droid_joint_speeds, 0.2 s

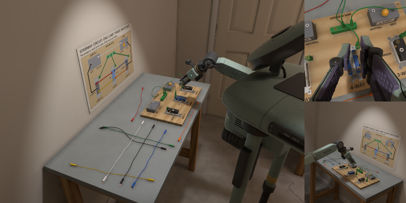R joints 86 94 -69 115 -88 67 17, 751 -157 149, 64 19 -74, 28 -96 0, 17. Torso joints 619. Base. Camera -180 715 823, 69 -48 -54, -58 -81 -2

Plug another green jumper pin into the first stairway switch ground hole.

[-0.12, 0.36, 0.20, 0.01, 0.45, 0.46, 0.14, 0.86, 0.000, 0.000, 0.000, 0.00]
